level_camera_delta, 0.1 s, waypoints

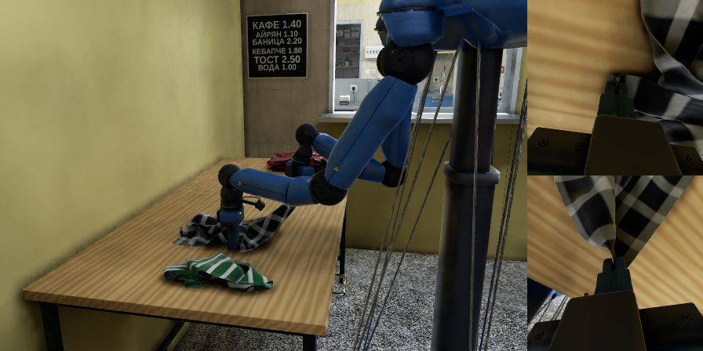R 95 437 1396, -19 98 0, -54 -10 83, 3. L -104 539 1246, 1 100 1, 23 -1 97, 3. Base. Camera 1359, 0 25 97, 100 2 0

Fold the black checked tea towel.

R501467500500500500497 L501467500500500500502 B500500500
